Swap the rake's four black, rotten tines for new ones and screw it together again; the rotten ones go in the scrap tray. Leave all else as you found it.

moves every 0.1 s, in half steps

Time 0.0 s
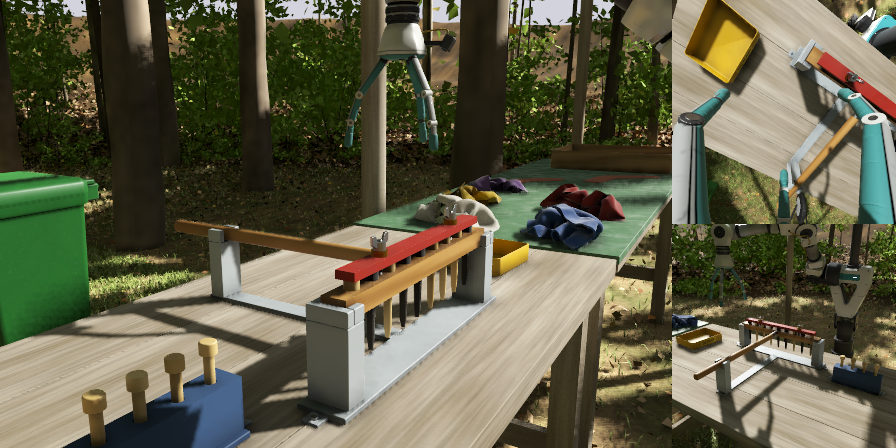C511 R530512524500600500446500416175t500404700i583548700m417548700e542428432

R501496497
hold
R504498498 B500500501
R506498499 B499500502
R507498501500502500500 B498500504
R512496501 B498500505
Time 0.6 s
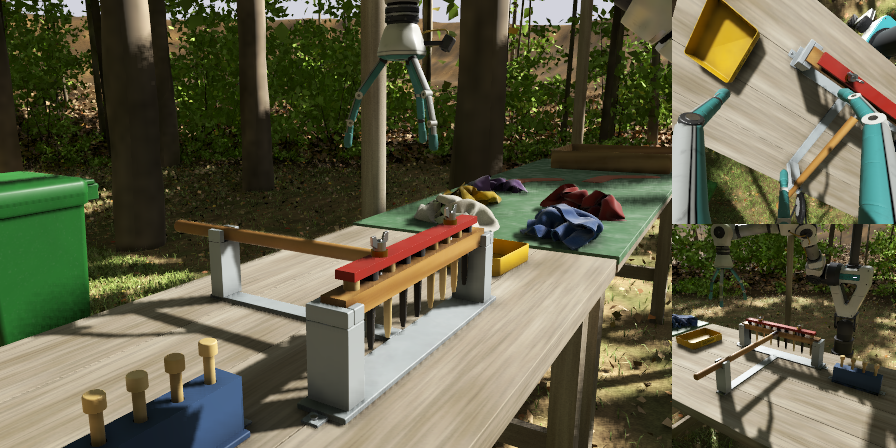C511 R530512524500600500447500415175t500404700i583548700m417548700e542428432

R513496505500504500500 B498500506
R516498506 B498500506
R517498510500504500500 B497500507
R522496510502504499500 B497500509
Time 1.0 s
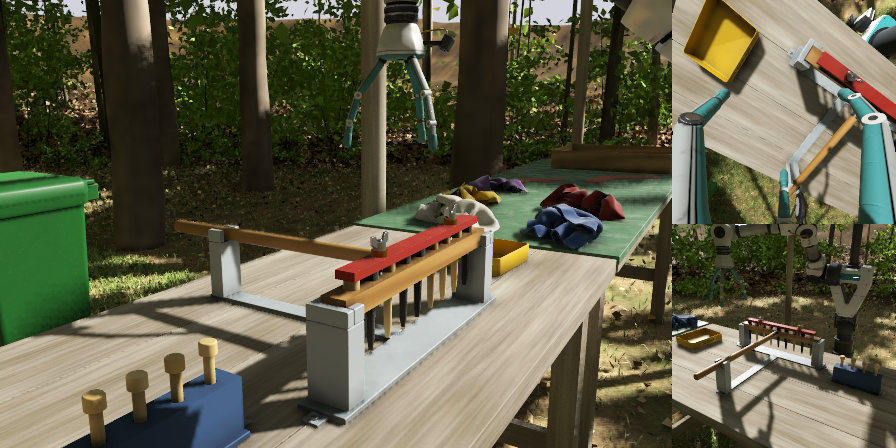C511 R530512524500600499447500415175t500404700i583548700m417548700e542428432

R525496513502506499500 B496500510
R526496515502506499500 B496500511
R529498516500506500500 B496500512
R530498518500506500500 B495499513
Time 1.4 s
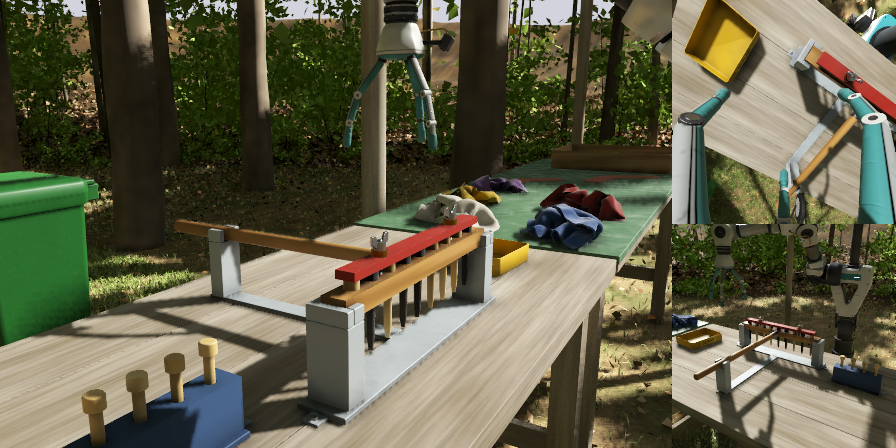C511 R530512524500600500447500415175t500404700i583548700m417548700e541428431

R532498519500508500500 B495499514
R537496521500508500500 B494500515
R538496523501508502500 B494500516
R538496523500508500500 B494500516
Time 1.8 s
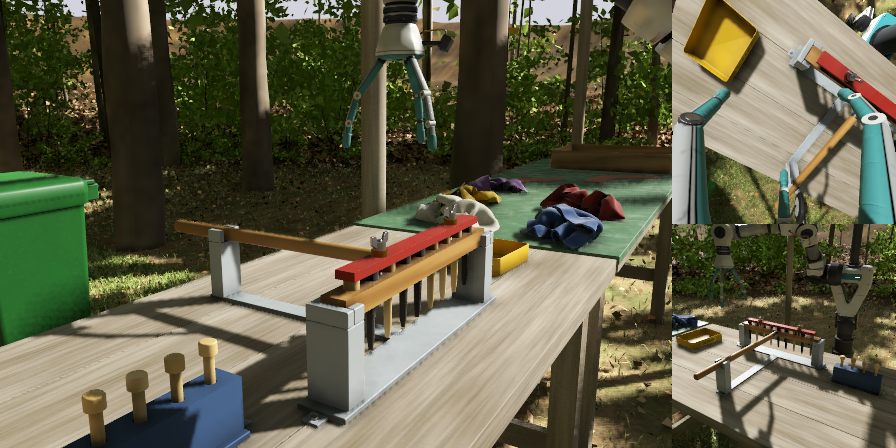C511 R529512523500600500447500415175t500404700i583548700m417548700e542428431

R542496525500510500500 B494500517
R545498528500510500500 B493500518
R545498528500510500500e519500538 B493499519
R550496529502510499500 B493499520
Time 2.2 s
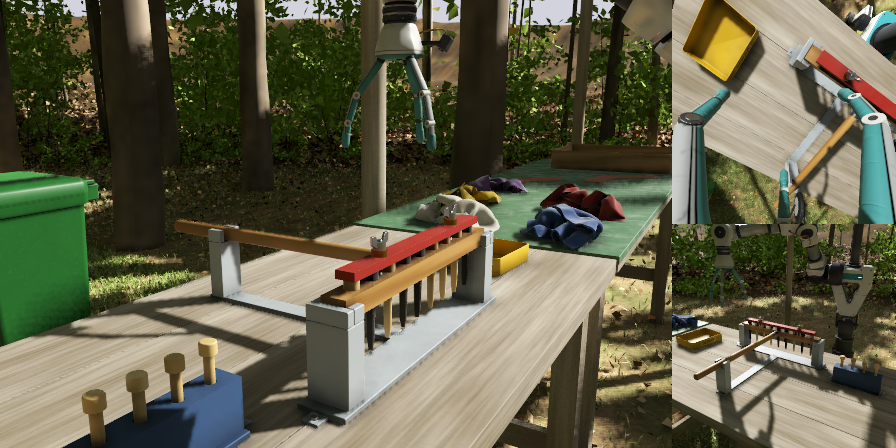C511 R529512523500600499447500415175t500404700i583548700m417548700e542428432

R550496530502512499500 B492500521
R551498532500512500500 B492500521
R553496531500512500500 B492500522
R554496533500512500500 B492500522
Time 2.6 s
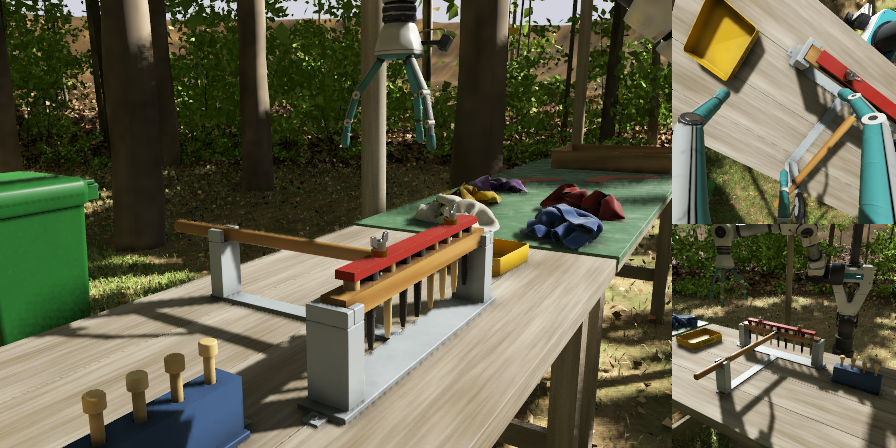C511 R529512523500600500448500415175t500404700i583548700m417548700e542427431

R556498534500512500500 B491500523
R558498533500512500500 B491499523
R559496535500514500500 B491499524
R560498537502514499500 B491499524
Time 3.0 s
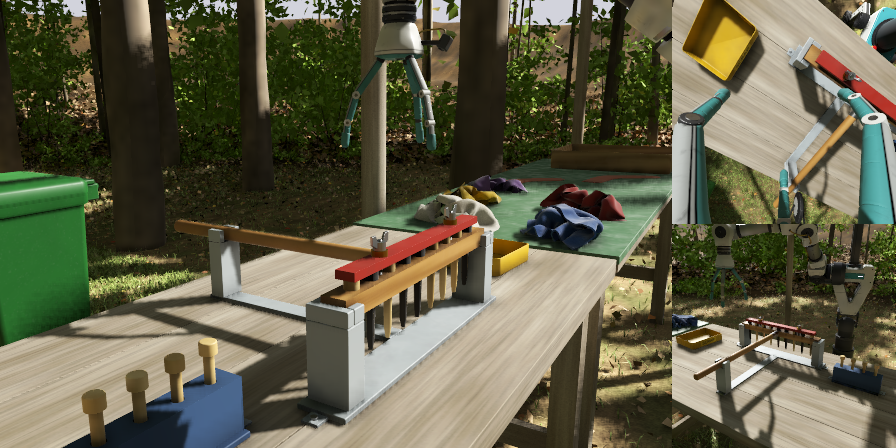C511 R529512523500600499448500415175t500404700i583548700m417548700e543427431

R561498539502514499500 B491500525
R561496539502514499500e524502544 B491500525
R563496538501514502500 B491500525
R563496538501514502500 B491499525
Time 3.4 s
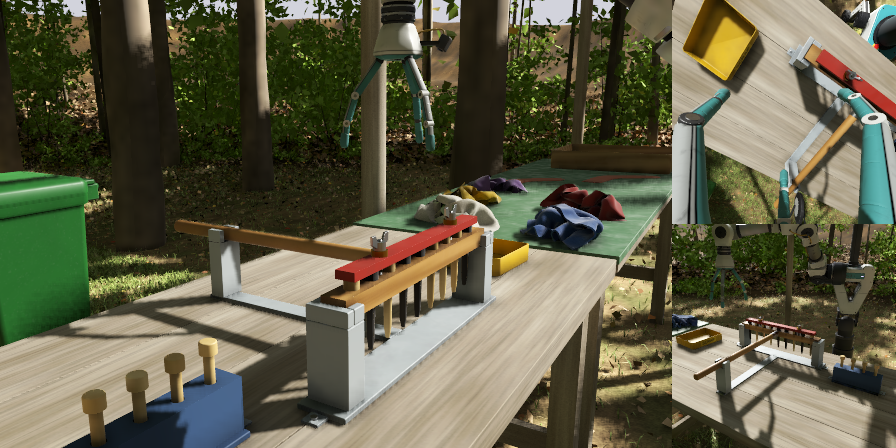C511 R528512523500600500448500415175t500404700i583548700m417548700e543427431

R565496539500514500500 B491499526
R563498540500514500500 B490499526
R563498540500514500500 B490500526
R564496537500514500500 B490500525
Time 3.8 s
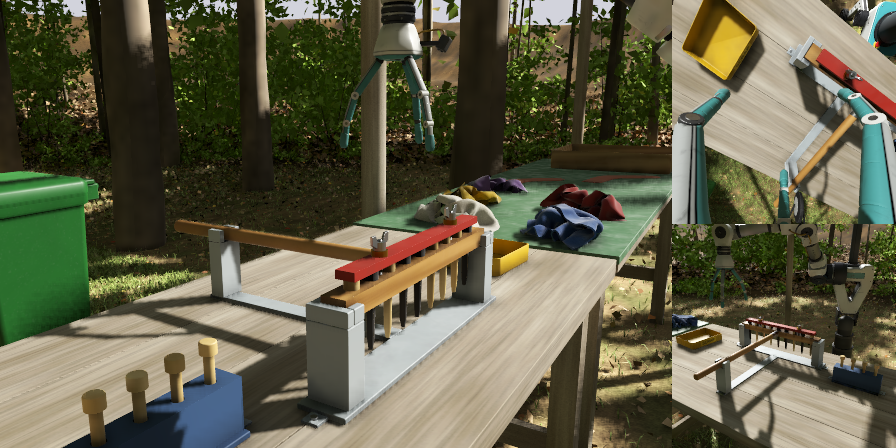C511 R528512523500600500448500415175t500404700i583548700m417548700e544427431

R564496537502514499500 B491500525
R563496538502514499500 B491499526
R563498540502514499500 B491499526
R561498541500514500500 B490500525
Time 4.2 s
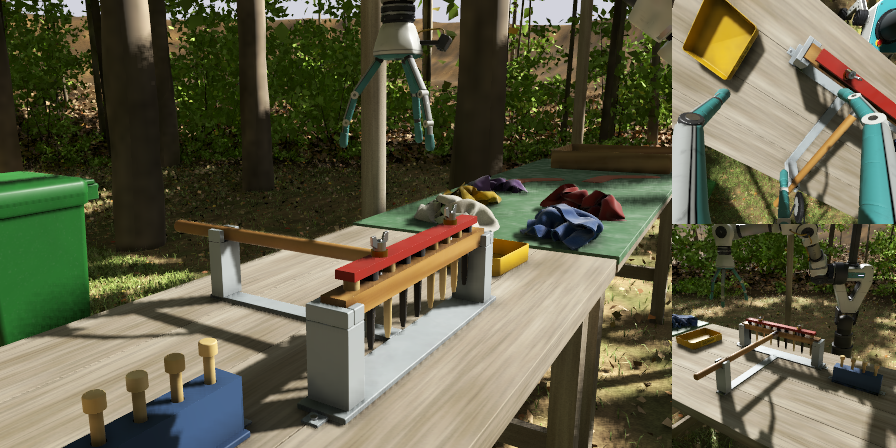C511 R528512523500600500448500415175t500404700i583548700m417548700e544427431

R563498540500514500500 B490500525
R563496538500514500500 B491500525
R562496536500514500500 B491499524
R561496539500512500500e523506549 B491499524
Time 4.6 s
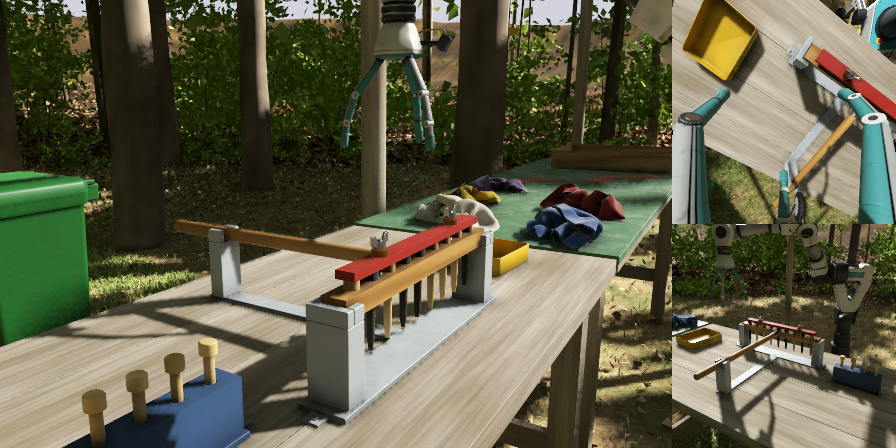C511 R528512523500600500447500415175t500404700i583548700m417548700e545427431

R560496537500512500500e525504548 B491499524
R560496537500512500500 B492500523
R556498534500512500500 B492500522
R556498534502512499500 B492500522
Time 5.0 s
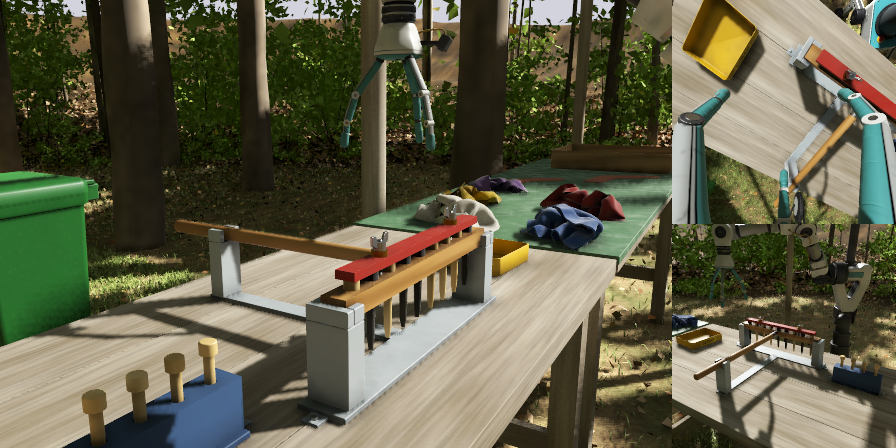C511 R528512523500600499448499415175t500404700i583548700m417548700e546427432

R556496534502512499500 B492500522
R554498533502512499500 B492500521
R553498531500512500500 B492499520
R550498530500512500500 B493499519
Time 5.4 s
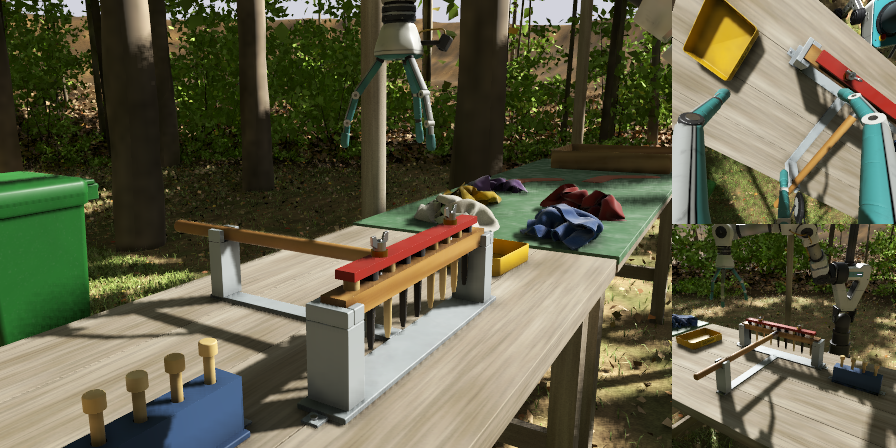C511 R529512523500600500448500415175t500404700i583548700m417548700e546427431

R549498531500510500500 B493499519
R545498528500510500500 B493500518
R544496526500510500500 B494500517
R543496525501510502500 B494500516
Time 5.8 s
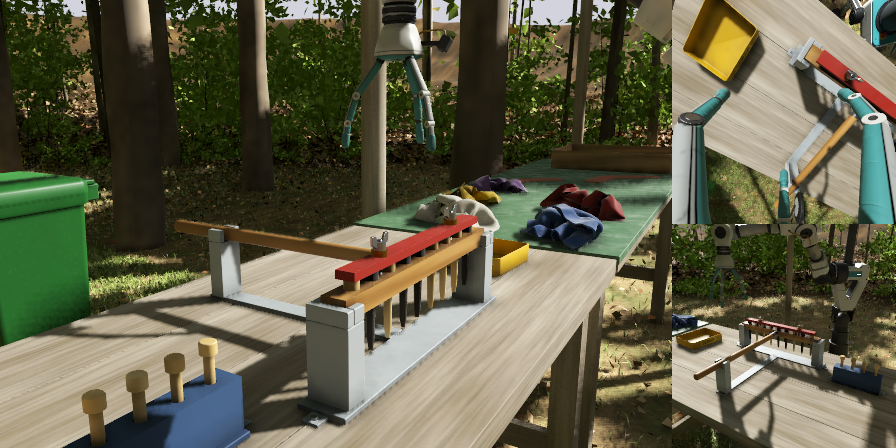C511 R529512523500600500447500415175t500404700i583548700m417548700e546427432

R541496524500508500500 B494500515
R538496523500508500500 B495500515
R537496521500508500500 B495500514
R532498519 B495500512
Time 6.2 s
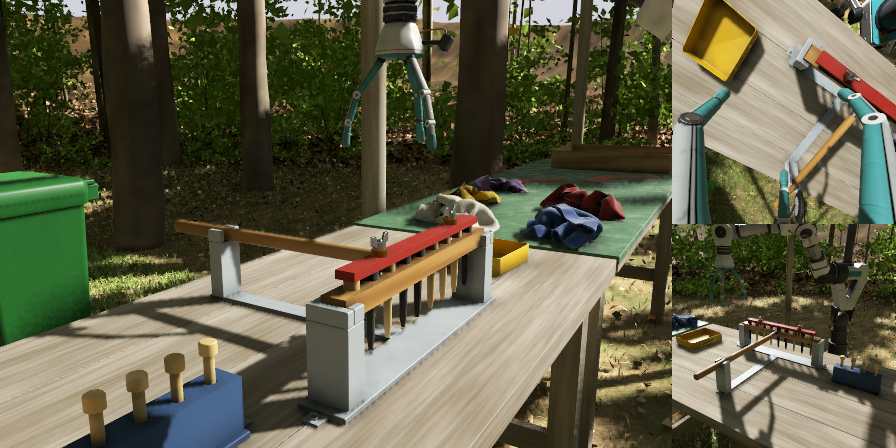C511 R529512523500600499447500415175t500404700i583548700m417548700e546428432

R532498519502506499500 B496500511
R530496518502506499500e512504527 B497499510
R526498515500506500500e512506527 B497499510
R523498514 B497500509
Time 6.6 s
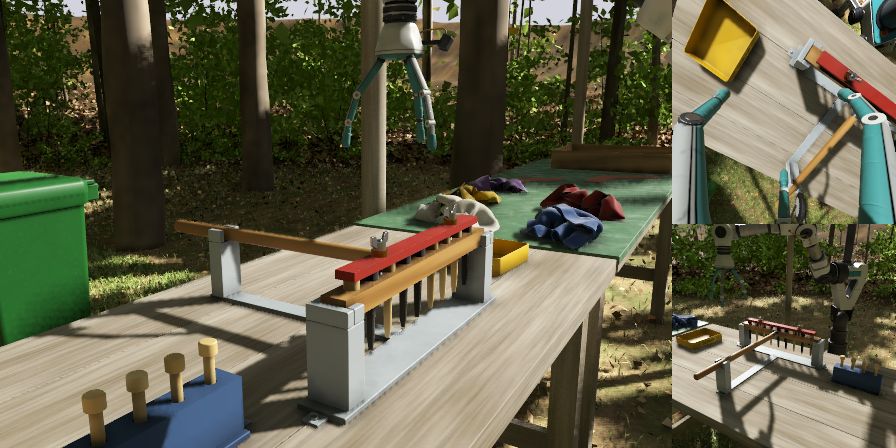C511 R529512523500600500447500415175t500404700i583548700m417548700e547427432

R524498511500504500500 B497500507
R518496507500504500500 B497500506
R516496506 B498500505
R513498505 B499500504
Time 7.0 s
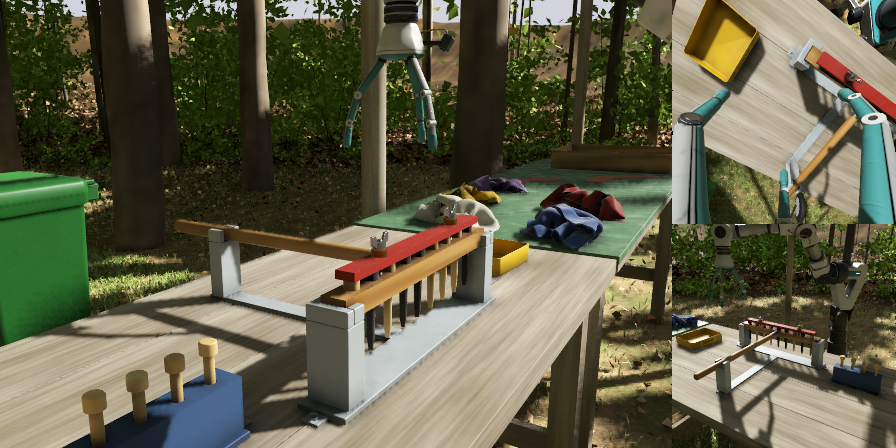C511 R530512524500600500447500415175t500404700i583548700m417548700e547427432

R511498504 B499500503
R510498502500502500500
hold
hold
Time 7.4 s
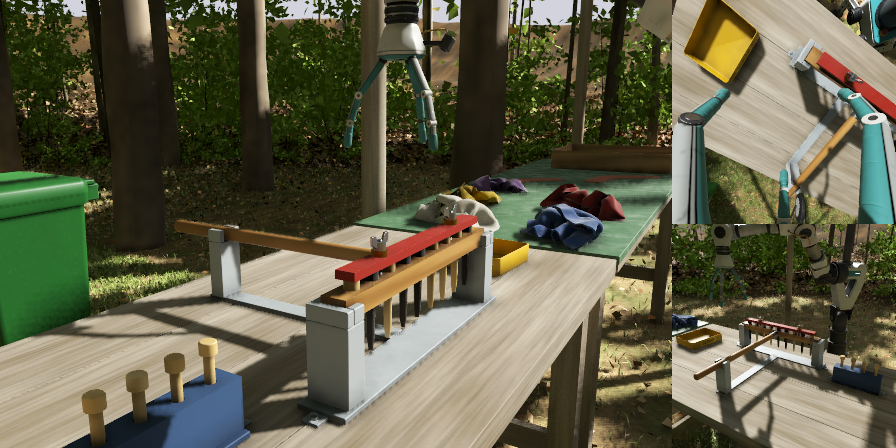C511 R530512524500600499447500415175t500404700i583548700m417548700e547428433

hold
hold
R506500493500498500500t500506500i495497500m505497500
R509502485500496500500t500512500i490494500m510494500
R512504477500492500500t500512500i490494500m510494500
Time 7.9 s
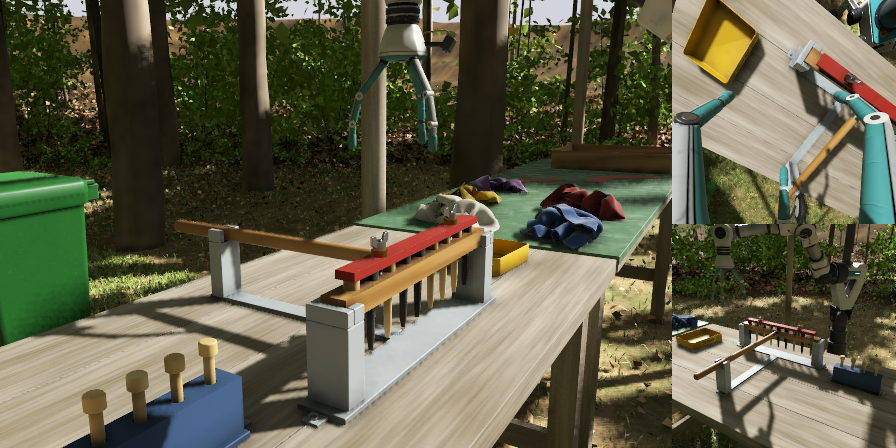C511 R531513523501600499447500415161t500413700i575543700m425543700e547427432

R513506470500490500500t500511500i491495500m509495500
R515510465500486500500t500511500i490495500m510495500
R517514460501486502500t500511500i490495500m510495500
R521516454501484502500t500511500i491495500m509495500
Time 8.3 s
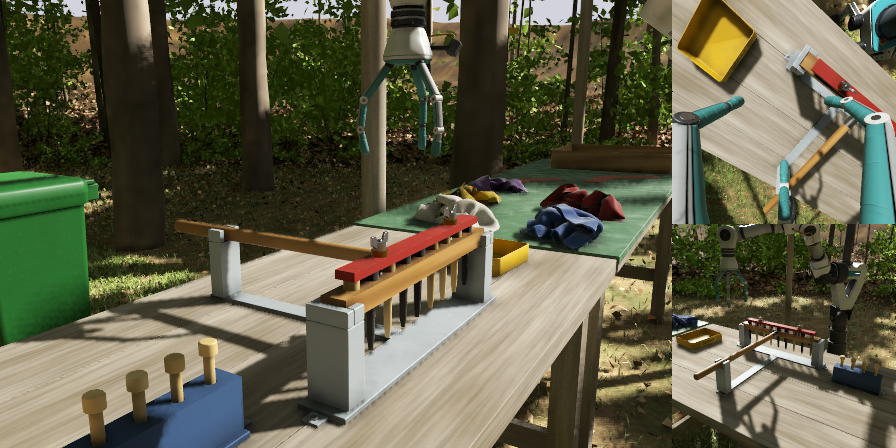C511 R532514519500600499452500412136t500426700i564538700m436538700e547425428

R523516448501482502500t500511500i491494500m509494500
R526516445500480500500t500511500i491494500m509494500
R526518445500480500500t500511500i491494500m510494500
R526520445500480500500t500511500i490495500m510495500
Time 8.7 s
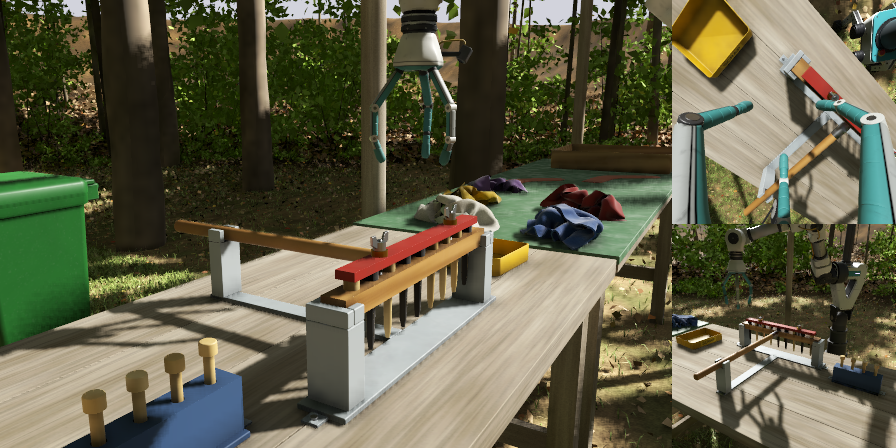C511 R536518510500600500463500407105t500442700i552530700m448530700e548421421

R526520445500480500500t500511500i490495500m510494500e511480476
R526520445500480500500t500511500i490494500m510494500e514480477
R526518445500480500500t500512500i490494500m510494500e514480477
R526520445500480500500t500512500i490494500m510494500e514482477
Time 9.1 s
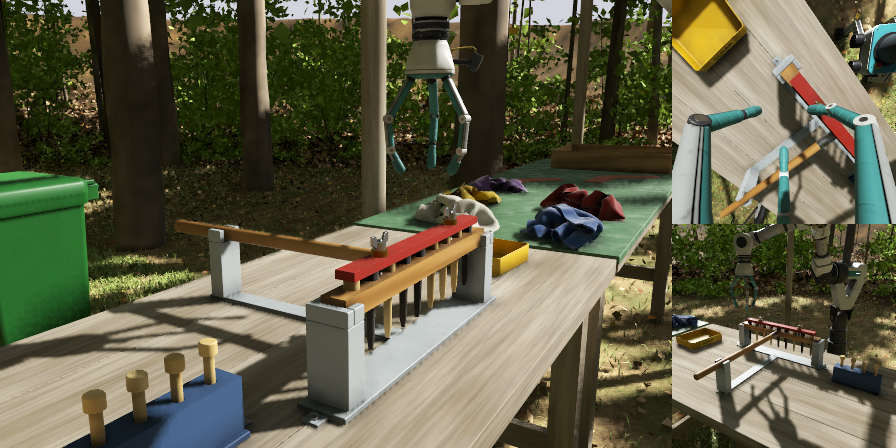C511 R540521502500600500473500404076t500457700i539523700m461522700e551416415

R524518446500480500500t500512500i490494500m510494500e515482478
R524520446500480500500t500512500i489494500m511494500
R525520448500480500500t500513500i489494500m511494500
R522520451500480500500t500513500i489494500m511494500
